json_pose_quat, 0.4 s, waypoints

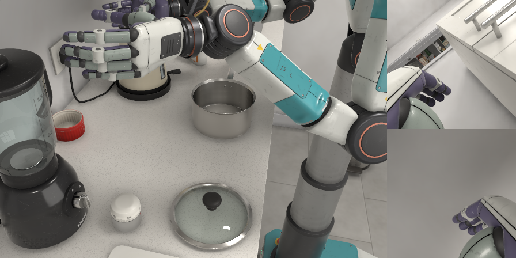R 609 36 1211, 36 92 17, 93 -33 -18, 93, tips 15 -10 122, 21 103 119, 4 105 123, -13 105 119, -28 102 98. L 473 457 1352, 99 10 9, 11 -99 -7, 93, tips 15 9 122, 21 -102 119, 4 -104 123, -13 -104 120, -28 -100 99. Camera 215 903 1564, 18 -76 -62, -97 -23 1
{"right": {"position": [0.609, 0.036, 1.211], "rotation": [0.486, -0.565, -0.312, -0.590], "gripper": 0.093, "thumb": [0.015, -0.010, 0.122], "index": [0.021, 0.103, 0.119], "middle": [0.004, 0.105, 0.123], "ring": [-0.013, 0.105, 0.119], "little": [-0.028, 0.102, 0.098]}, "left": {"position": [0.473, 0.457, 1.352], "rotation": [0.064, -0.673, -0.010, -0.737], "gripper": 0.093, "thumb": [0.015, 0.009, 0.122], "index": [0.021, -0.102, 0.119], "middle": [0.004, -0.104, 0.123], "ring": [-0.013, -0.104, 0.120], "little": [-0.028, -0.100, 0.099]}}

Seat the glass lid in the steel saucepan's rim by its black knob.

{"right": {"position": [0.609, 0.036, 1.212]}, "left": {"position": [0.443, 0.405, 1.280], "rotation": [0.162, -0.758, 0.112, -0.622], "gripper": 0.068, "thumb": [0.015, -0.008, 0.122], "index": [0.021, -0.091, 0.123], "middle": [0.004, -0.087, 0.123], "ring": [-0.012, -0.087, 0.120], "little": [-0.027, -0.090, 0.104]}}
